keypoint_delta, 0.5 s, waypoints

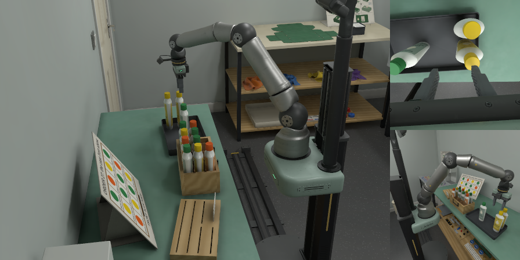R -104 804 1948, 0 100 -1, -18 1 98, 54. Base. Camera 1032, -2 47 88, 100 4 0

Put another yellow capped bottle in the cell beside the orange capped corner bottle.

R491501530500500501500500501
